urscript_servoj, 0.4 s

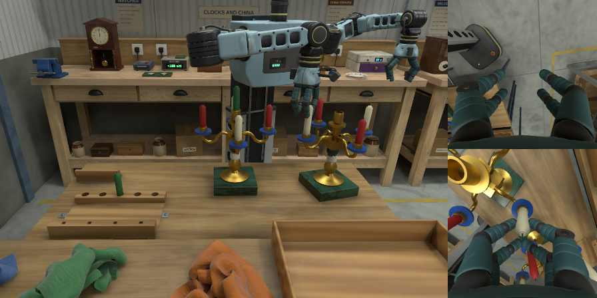R joints 94 43 -84 123 -85 97 -39, 378 -116 282, 4 -4 -100, 49 -87 5, 14, tips 18 -15 131, 19 16 131, -19 5 127, -19 -7 127. L joints 75 121 -63 126 -76 96 63, 262 472 311, 0 0 -100, 57 82 0, 52, tips 19 34 131, 19 -34 131, -19 -34 131, -19 34 131. Torso joints 721. Base. Camera 1092 -750 574, -81 41 -42, 45 89 1
servoj([1.6462, 0.7503, -1.4665, 2.1394, -1.4831, 1.6991, -0.6879]) # right
rq_move(222) # right
set_thumb([0.018, -0.015, 0.131]) # right
set_index([0.019, 0.016, 0.131]) # right
set_middle([-0.019, 0.005, 0.127]) # right
set_ring([-0.019, -0.007, 0.127]) # right
servoj([1.3112, 2.1126, -1.1076, 2.2028, -1.3210, 1.6832, 1.0969]) # left
rq_move(136) # left
set_thumb([0.019, 0.034, 0.131]) # left
set_index([0.019, -0.034, 0.131]) # left
set_middle([-0.019, -0.034, 0.131]) # left
set_ring([-0.019, 0.034, 0.131]) # left
set_torso([0.721])
set_base([0.000, 0.000, 0.0000])

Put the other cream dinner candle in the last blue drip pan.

servoj([1.6255, 0.7833, -1.4576, 2.1327, -1.4732, 1.6717, -0.7250]) # right
rq_move(255) # right
set_thumb([0.018, -0.005, 0.127]) # right
set_index([0.019, 0.002, 0.125]) # right
set_middle([-0.019, 0.002, 0.126]) # right
set_ring([-0.019, -0.004, 0.126]) # right
set_ring([-0.019, 0.035, 0.131]) # left
set_base([0.000, 0.000, -0.0001])
